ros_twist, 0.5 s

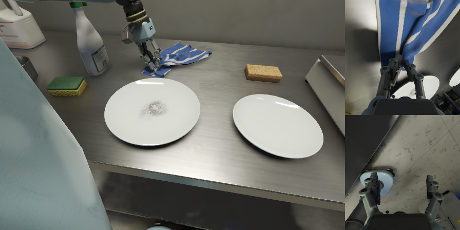R 485 -405 839, 0 0 -100, 0 -100 0, 104. L 379 536 929, 19 -27 -94, 55 -76 33, 3. Camera 117 65 1240, 39 55 -73, 82 -58 0

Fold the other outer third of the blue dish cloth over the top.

right_twist: {linear: {x: 0.000, y: 0.000, z: 0.000}, angular: {x: 0.00, y: 0.00, z: 0.00}}
right_gripper: {position: 0.104}
left_twist: {linear: {x: -0.004, y: 0.002, z: -0.004}, angular: {x: 0.02, y: 0.02, z: 0.01}}
left_gripper: {position: 0.018}
